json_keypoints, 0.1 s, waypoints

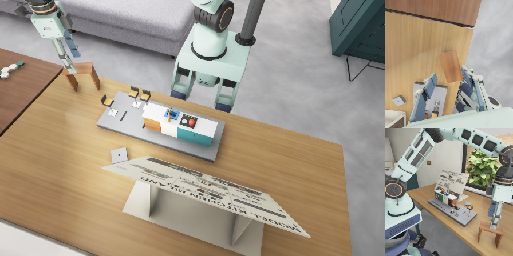R 300 -436 150, -1 1 -100, -91 -42 0, 74. Base. Camera 760 115 679, -52 -10 -85, -29 96 6
{"arm": {"points": [301.4, -437.7, 270.1, 343.0, -416.8, 150.0, 258.0, -456.0, 150.2]}, "base": [0.0, 0.0, 0.000]}

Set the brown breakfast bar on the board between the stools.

{"arm": {"points": [298.8, -443.0, 256.4, 340.4, -423.1, 136.1, 255.1, -461.6, 136.7]}, "base": [0.3, -0.4, 0.001]}
